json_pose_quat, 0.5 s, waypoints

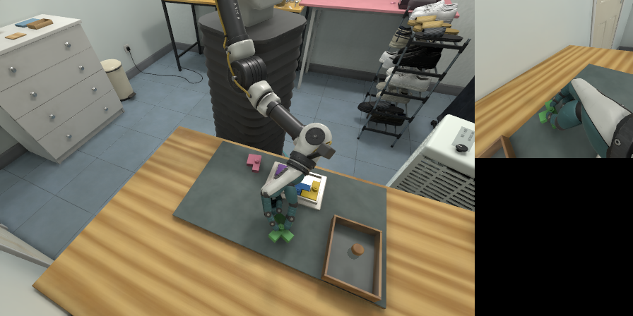R 531 -473 69, 58 -47 -67, -63 -78 0, 4, tips 15 32 124, 16 59 125, 7 44 68, -10 41 61, -21 40 55. Base. Camera 632 -685 569, -49 43 -76, 69 73 -4
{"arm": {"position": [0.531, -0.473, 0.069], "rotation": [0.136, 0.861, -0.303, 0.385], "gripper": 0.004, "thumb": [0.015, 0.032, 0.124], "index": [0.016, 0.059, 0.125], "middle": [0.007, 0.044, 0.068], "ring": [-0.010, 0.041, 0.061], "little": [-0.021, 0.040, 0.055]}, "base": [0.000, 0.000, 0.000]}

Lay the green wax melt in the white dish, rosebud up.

{"arm": {"position": [0.509, -0.443, 0.086], "rotation": [0.039, 0.909, -0.090, 0.404], "gripper": 0.001, "thumb": [0.016, 0.038, 0.123], "index": [0.017, 0.053, 0.124], "middle": [0.007, 0.044, 0.067], "ring": [-0.010, 0.041, 0.060], "little": [-0.021, 0.040, 0.054]}}
